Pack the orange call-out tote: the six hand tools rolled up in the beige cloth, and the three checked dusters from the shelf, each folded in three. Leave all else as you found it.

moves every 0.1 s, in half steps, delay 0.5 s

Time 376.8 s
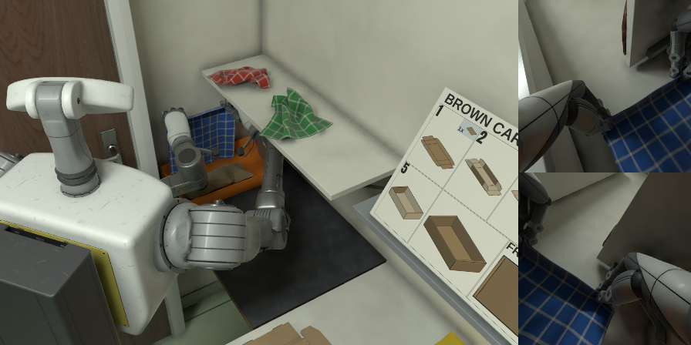C540 R472720600445529578483404524000t517543636i526556636m506554635r489552632e503731469 L433719577466548581518588456000t517457636i525446636m506448635r489449631e376745496

R509502482497500498500t503521493e516504489 L509502482497500498500t502482494
R510502480498500496500t503521493 L510502480t502482494
R510502480496500495500t503521493 L510504480497500498500t502482494
R510502483495500497500t503521493 L509504482496500500500t502482494
R508504484495500497500t503521493 L508504484496500500500t502482494
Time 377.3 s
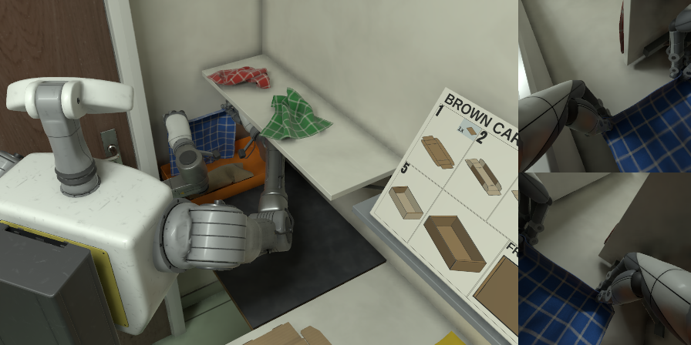C540 R473722599445532577481405527000t517543636i526556636m506554635r489552632e505732468 L433721576467549580519587454000t517457635i525446636m506448635r489449631e377746495

R507506485495500497500t503521493 L507506485497500498500t502482493
R507508485494500494500t503521493 L504508486497500498500t502482493
R507508485494500494500t503521493 L504510486497500498500t502482493
R507508485492500493500t503521493 L505510487495500497500t502482494
R505510487491500495500t503521493 L505512487495500497500t502481494
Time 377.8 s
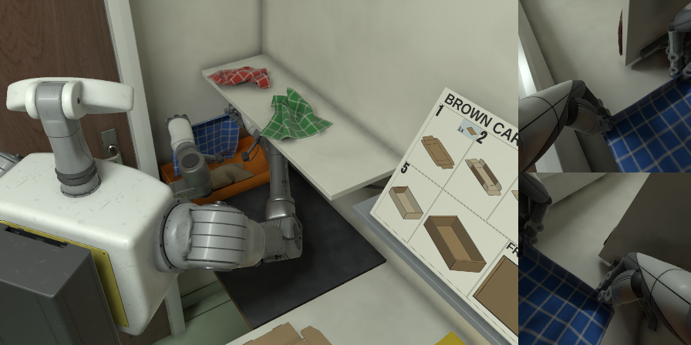C540 R475723594447537576479407530000t517543636i526556636m506554635r489552632e511734463 L436723571468553579520585451000t517457635i525446636m506448635r489449631e379748492

R505510487491500495500t503521493 L505512487494500499500t502481494
R505512487492500493500t503521493 L504512489494500499500t502482494
R504510489492500493500t503521493 L504512489495500497500t502482493
R503510490492500493500t503521493 L502512489495500497500t502482493
R503510490492500493500t503521493 L502512489495500497500t502482493
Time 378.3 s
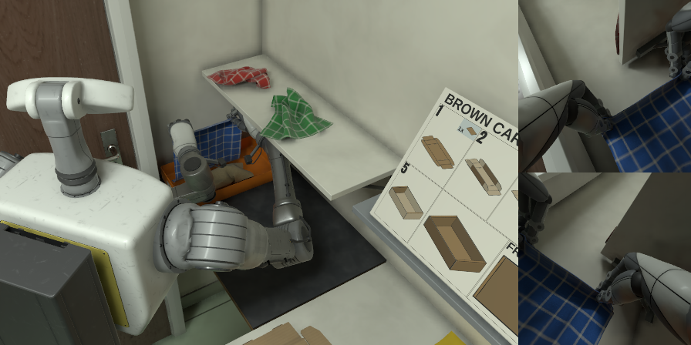C540 R478726590449545573474411537000t517543636i526556636m506554635r489552632e519733459 L438726568469557576522582448000t517457635i525446636m506448635r489449631e382749489

R503510490491500495500t503521493e522482502 L502512492495500497500t502482494
R502510492491500495500t503521493e521482503 L502512492494500499500t502482494
R502510492492500493500t503521493 L501512491492500498500t502482494
R501510494492500493500t503521493 L500512493493500496500t502482494
R501510494492500493500t503521493 L501510494493500496500t502482494
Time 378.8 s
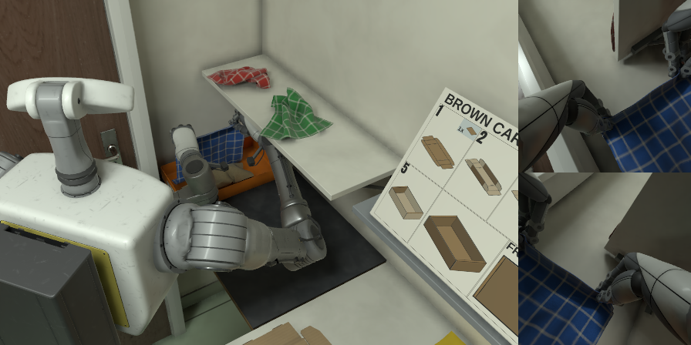C540 R479730588451552570470415543000t517543636i526556636m506554635r489552632e524731457 L440730565470561574523579444000t517457635i525446636m506448635r489449631e383750487

R499510495492500493500t503521493 L501510494492500498500t502482493
R500506496t503521493 L500508496494500499500t502482493
R500504496497500498500t503521493 L500504496497500498500t502482493
Rt503521493 L498502496t502482494
Rt503521493 Lt502482494
